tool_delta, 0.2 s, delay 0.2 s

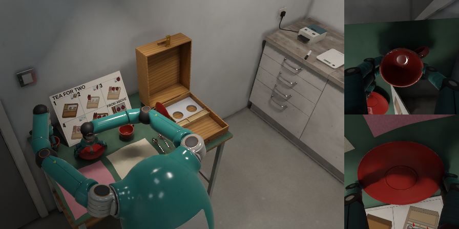R -375 1432 1153, -10 97 24, -93 0 -37, 126, tips 0 -83 141, 12 81 143, -12 81 143. L -585 1389 1160, 0 100 1, -50 -1 86, 73, tips 0 47 145, 12 -42 147, -12 -45 146. Base. Camera 1446, 4 70 71, 100 -5 0

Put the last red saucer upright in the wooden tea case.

R498500492t500517507i500488505m500487505 L500500491500500500485t500489500i500510499m500509499 B500500500
